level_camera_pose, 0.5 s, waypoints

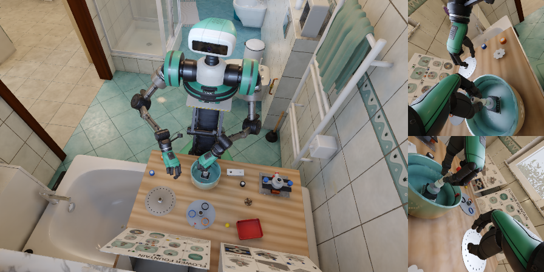R -129 1119 564, -9 94 -33, 61 -21 -77, 32, tips 15 23 125, 24 71 126, 6 71 126, -10 41 66, -21 40 59. L 43 1110 596, 8 99 -11, 95 -4 31, 5, tips 16 -35 124, 23 -55 125, 6 -57 125, -10 -43 56, -22 -42 51. Base. Camera 1220, 3 81 59, 100 -3 0
R468780391491594467561479423032t500500500i500500500m500500500r500500500l500500500 L511777399508599489595496531005t500500500i500500500m500500500r500500500l500500500 B500500500

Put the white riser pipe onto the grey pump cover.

Ri500499500l499500500 L511779399508599489595496531000t499492498i499503499m499505498l500500501
